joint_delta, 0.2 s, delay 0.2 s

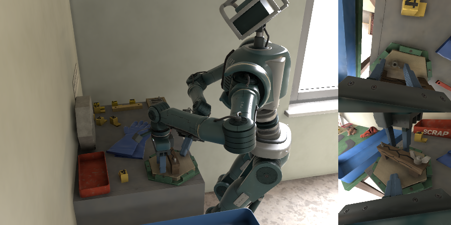R joints 62 -12 -98 99 -153 46 -135, 244 310 39, 13 83 -55, 99 -15 0, 0. L joints 97 99 -104 126 -95 85 -121, 294 417 45, 0 0 -100, 52 -86 0, 49. Torso joints 415. Base. Camera -54 1307 716, 30 -85 -44, -94 -33 -1

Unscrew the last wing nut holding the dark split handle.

R501498495493506502498500 L512501524502520530500500 B500500500
